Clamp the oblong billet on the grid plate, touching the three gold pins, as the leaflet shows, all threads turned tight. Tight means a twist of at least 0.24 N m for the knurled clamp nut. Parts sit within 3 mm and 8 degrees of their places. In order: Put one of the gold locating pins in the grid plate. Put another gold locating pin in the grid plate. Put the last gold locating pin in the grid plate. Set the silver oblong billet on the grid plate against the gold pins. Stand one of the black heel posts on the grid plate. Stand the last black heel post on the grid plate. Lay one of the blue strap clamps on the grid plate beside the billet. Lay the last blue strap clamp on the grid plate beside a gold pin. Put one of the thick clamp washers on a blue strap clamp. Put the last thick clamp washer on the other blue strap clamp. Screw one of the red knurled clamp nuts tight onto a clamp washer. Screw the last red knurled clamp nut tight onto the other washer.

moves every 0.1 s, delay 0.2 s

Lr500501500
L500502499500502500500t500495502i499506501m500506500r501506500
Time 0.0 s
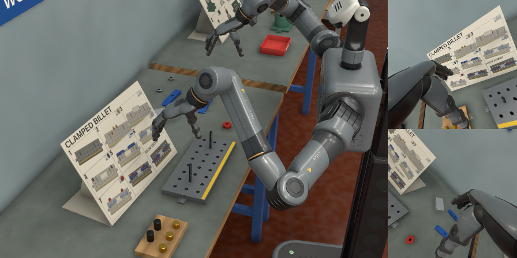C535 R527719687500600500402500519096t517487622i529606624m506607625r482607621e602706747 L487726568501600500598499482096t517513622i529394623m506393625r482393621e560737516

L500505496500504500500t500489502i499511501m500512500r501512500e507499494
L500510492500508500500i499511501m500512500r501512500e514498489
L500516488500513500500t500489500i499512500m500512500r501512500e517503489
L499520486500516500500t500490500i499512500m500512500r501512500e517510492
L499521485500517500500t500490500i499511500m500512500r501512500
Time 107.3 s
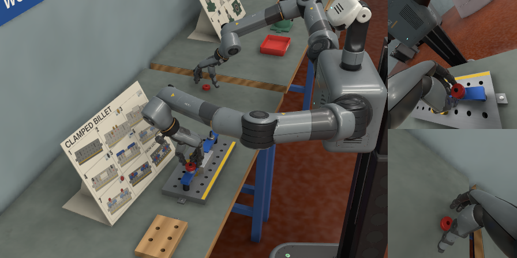C535 R513786752501600501415500552076t517499624i527589625m506594624r483593621e613698746 L495773591500600501401500485017t511470622i526429626m506445622r487443621e542708544

R501504498t500508499i499488500m500488500r501488500 L501485494t505517501i501490498m500480502r499484500e502490498
R501504499t500511500i499488500m500488500r501488500 L507478487t504514501i501493498m500481501r499487500e508487486
R501505500t500512500i499494500m500488500r501488500 L517474477t502506500i500497499m500485501r499489500e515484472
R501504500t500512500i500495500m500495500r500495500 L524478467i500501500m500495500e522485462
R501501500t500511500m500495500r500496500 L528487461i500502500m500500501e525488461
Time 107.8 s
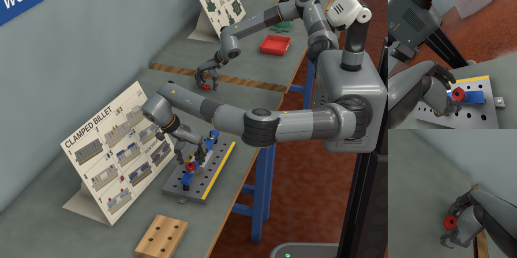C535 R513789752501600501414500552047t517509624i526571625m506575625r485574621e612699746 L497767588499600500401499485045t516484623i527420625m506426624r485427621e543704541

Rt500511500 L525494464500500499500
R500500500t500504499i500496499m500496499 L518497474i500501500
R500496499t501515496i499488497m500493498r501493500 L510499486m500501500
R500488497t502527491i498481494m500489496
R500480485500496501500t503530490i498481494 L501500500
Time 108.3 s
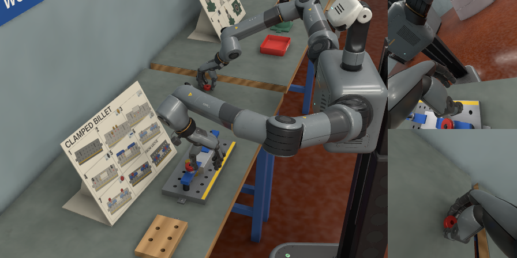C535 R514790752501600501415500552028t517523624i525567625m506568625r486567621e612699747 L509760571499600500401499485047t517485623i526422624m506421625r485422621e555698523

R500476468500491500500m500488496r500496500
R501477455501488500500t504527491r500497500 L501500498
R500482448500487500500t503521494i499485495m500489497
R500486447500486500500t503514497i499489497m500492498
R501488447500486500500t502507499i499493499m500494499
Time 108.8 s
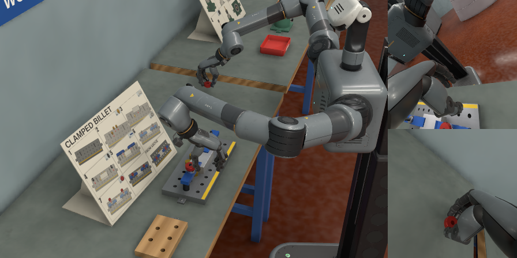C535 R514780740500600501409499542025t516524623i525564625m506567625r486559621e615696746 L510760570500600500401500485046t517485623i526422624m506422625r485422621e556698522

R502488447500486499500t502505500i500495499m500495499 L500500500
R502487446499486499500t501504500i500496499m500496499
R501487446499486500500t500504499i500497499m500497499
R501488447500486500500t500504499i500498499
R501488447500486500500m500498499
